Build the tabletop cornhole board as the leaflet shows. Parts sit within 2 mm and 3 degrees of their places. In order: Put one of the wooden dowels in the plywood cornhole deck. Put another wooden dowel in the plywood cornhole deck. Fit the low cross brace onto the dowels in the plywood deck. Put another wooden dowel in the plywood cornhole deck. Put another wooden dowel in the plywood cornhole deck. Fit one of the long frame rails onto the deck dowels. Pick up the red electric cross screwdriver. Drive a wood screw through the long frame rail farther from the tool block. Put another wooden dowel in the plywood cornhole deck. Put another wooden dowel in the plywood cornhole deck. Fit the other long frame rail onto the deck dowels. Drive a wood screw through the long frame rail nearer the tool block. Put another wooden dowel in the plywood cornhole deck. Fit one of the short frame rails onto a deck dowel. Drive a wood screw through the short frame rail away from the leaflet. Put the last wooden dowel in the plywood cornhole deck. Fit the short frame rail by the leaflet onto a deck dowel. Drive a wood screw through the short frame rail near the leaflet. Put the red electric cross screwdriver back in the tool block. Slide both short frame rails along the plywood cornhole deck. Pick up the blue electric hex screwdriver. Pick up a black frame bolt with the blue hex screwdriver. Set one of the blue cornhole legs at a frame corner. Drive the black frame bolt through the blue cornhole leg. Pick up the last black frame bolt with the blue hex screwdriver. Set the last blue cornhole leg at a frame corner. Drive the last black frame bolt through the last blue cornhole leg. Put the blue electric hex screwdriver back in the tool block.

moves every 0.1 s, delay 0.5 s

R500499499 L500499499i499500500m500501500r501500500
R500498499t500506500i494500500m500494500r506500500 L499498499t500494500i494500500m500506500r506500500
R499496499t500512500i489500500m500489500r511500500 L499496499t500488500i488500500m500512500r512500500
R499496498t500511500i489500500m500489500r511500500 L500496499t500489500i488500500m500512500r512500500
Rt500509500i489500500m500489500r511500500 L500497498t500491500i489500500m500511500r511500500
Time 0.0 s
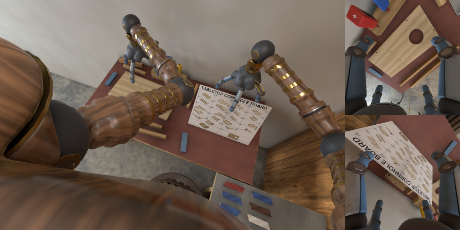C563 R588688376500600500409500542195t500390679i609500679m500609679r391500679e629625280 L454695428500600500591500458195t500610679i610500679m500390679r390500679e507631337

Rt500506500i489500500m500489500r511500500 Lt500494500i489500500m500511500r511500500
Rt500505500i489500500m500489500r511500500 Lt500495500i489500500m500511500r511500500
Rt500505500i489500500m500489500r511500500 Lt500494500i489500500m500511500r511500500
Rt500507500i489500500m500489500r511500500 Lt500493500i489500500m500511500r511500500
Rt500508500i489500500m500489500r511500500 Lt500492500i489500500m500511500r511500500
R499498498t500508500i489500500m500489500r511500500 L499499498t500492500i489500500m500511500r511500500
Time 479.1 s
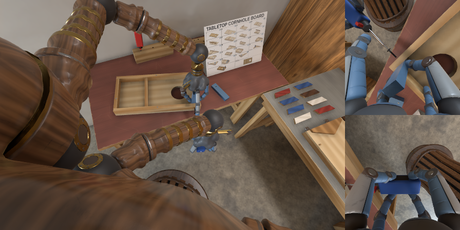C563 R536709314499600502433501426054t500463677i536498677m498537677r463502677e459595259 L532702375503597476400502495027t500524677i616500677m501477677r384500677e444576382

Rt497525487
R500499500t497525487
Rt497525487
R500499501t497525487
R500499502t497525487
R500499502t497525487
Rt497525487
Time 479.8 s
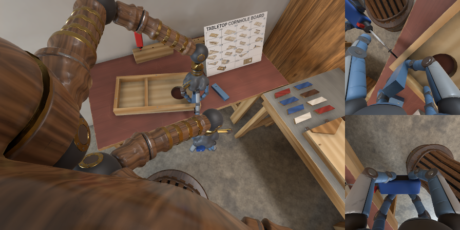C563 R536709315499600502433501426054t500463677i536498677m498537677r463502677e460595259 L532702375503597476400502495027t500524677i616500677m501477677r384500677e444576381

Rt497525487
Rt497525487
Rt497525487
R501499500t497525487
R501499501t497525487
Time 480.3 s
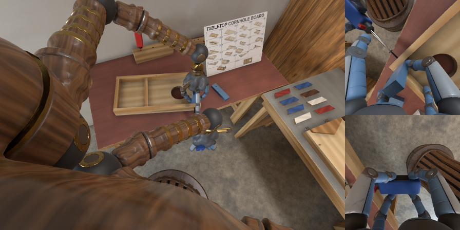C563 R536709316499600502433501426054t500463677i536498677m498537677r463502677e460595260 L532702375503597476400502495027t500524677i616500677m501477677r384500677e444576381

Rt497525487
Rt497525487
Rt497525487
Rt497525487
Rt497525487
R500499502t497525487
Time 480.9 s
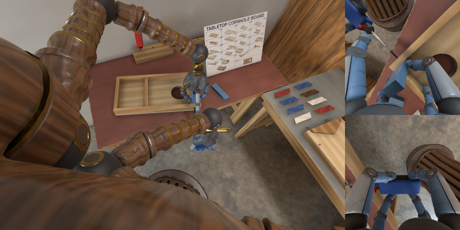C563 R536709316499600502433501426054t500463677i536498677m498537677r463502677e460595260 L532702375503597476400502495027t500523677i616500677m501477677r384500677e444576381

R501499505t497525487
R501499506t497525487
R501499505t497525487
R501499505t497525487
R500499504500500500500t497525487
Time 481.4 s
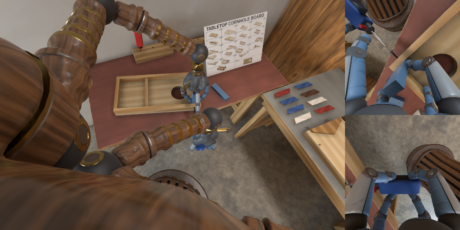C563 R536709316499600502433501426054t500463677i536498677m498537677r463502677e460595260 L533702375503597476400502495027t500523677i616500677m501477677r384500677e444576381

R500499504t497525487
R501499499t497525487 L501499499
R501499497t497525487
Rt497525487
Rt497525487
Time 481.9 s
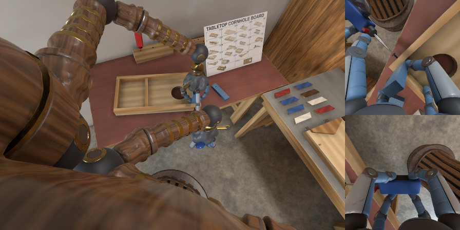C563 R536709320499600501433501426054t500463677i536498677m498537677r463502677e461595262 L533702375503597476400502495027t500523677i616500677m501477677r384500677e444576381

Rt497525487 L500501498
Rt497525487
Rt497525487
Rt497525487e502499502 L500502498e501501500
Rt497525487e503498502 Le502500499
